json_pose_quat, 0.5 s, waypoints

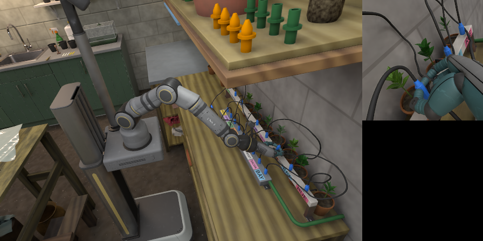R 667 -263 117, 87 32 -37, 28 -95 -17, 1, tips 16 29 90, 16 48 92, 6 37 53. Base. Camera 238 -866 814, 5 80 -60, 98 -16 -13
{"arm": {"position": [0.667, -0.263, 0.117], "rotation": [0.150, -0.824, -0.069, -0.542], "gripper": 0.001, "thumb": [0.016, 0.029, 0.090], "index": [0.016, 0.048, 0.092], "middle": [0.006, 0.037, 0.053]}, "base": [0.000, 0.000, 0.000]}

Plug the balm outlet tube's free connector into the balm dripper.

{"arm": {"position": [0.670, -0.263, 0.122], "rotation": [0.068, -0.814, -0.186, -0.546], "gripper": 0.000, "thumb": [0.017, 0.049, 0.078], "index": [0.019, 0.028, 0.078]}}
